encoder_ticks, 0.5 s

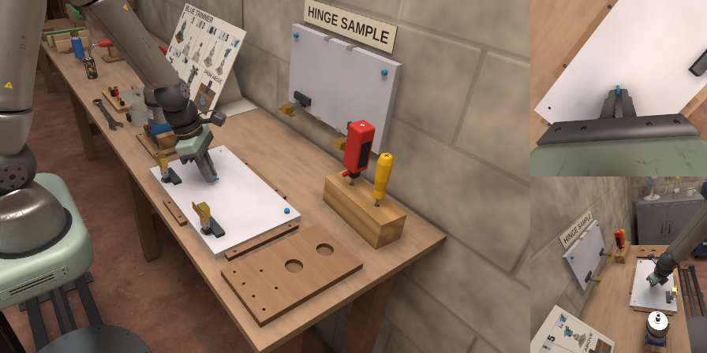R joints -13 18 -11 135 -38 18 83, 444 -29 37, 24 -23 -94, -71 -71 0, 11. Torso joints 450. Camera 90 -778 624, 46 67 -58, 83 -56 1
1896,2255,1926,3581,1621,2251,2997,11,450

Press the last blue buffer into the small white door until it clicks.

2162,2303,2157,3386,2035,2535,2604,0,450
